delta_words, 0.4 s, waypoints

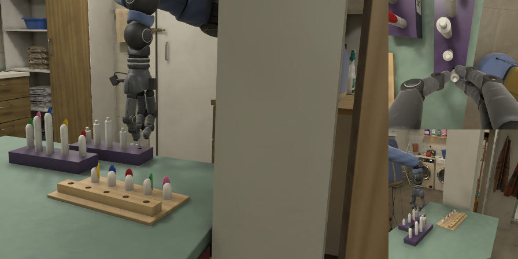R -150 258 1111, -1 100 0, 35 0 94, 6, tips 0 -16 176, 15 12 177, -15 14 178. Camera 341, 0 22 98, 100 -2 0

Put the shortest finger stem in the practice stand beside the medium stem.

R up 1 near 2 close 6t500506498i500496498m500494498
